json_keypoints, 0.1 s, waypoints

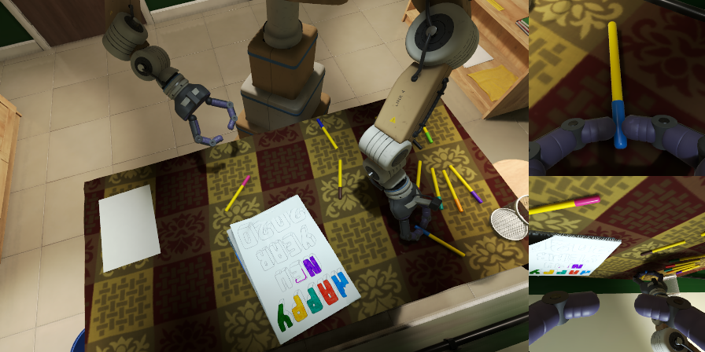R 449 75 149, 8 80 -60, -97 20 14, 25, tips 0 -21 130, 0 21 131. L 403 597 5, 13 69 -72, 98 -20 -2, 4, tips 0 12 131, 0 -8 131. Camera 753 387 734, -37 -27 -89, -48 88 -6
{"right": {"points": [440.0, -20.8, 220.7, 471.0, 70.8, 146.1, 427.4, 79.5, 152.3], "thumb": [0.0, -20.8, 129.8], "index": [0.0, 20.7, 130.9]}, "left": {"points": [388.4, 514.8, 91.4, 415.0, 594.7, 5.1, 391.9, 599.3, 5.5], "thumb": [0.0, 11.8, 131.0], "index": [0.0, -8.4, 130.9]}}

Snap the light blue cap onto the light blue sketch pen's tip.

{"right": {"points": [440.1, -20.5, 220.3, 470.8, 71.2, 145.9, 427.1, 79.9, 152.1], "index": [0.0, 21.8, 130.8]}, "left": {"points": [388.4, 514.4, 88.9, 414.0, 594.3, 2.5, 394.0, 598.3, 2.7], "thumb": [0.0, 8.8, 129.0], "index": [0.0, -2.4, 126.9]}}
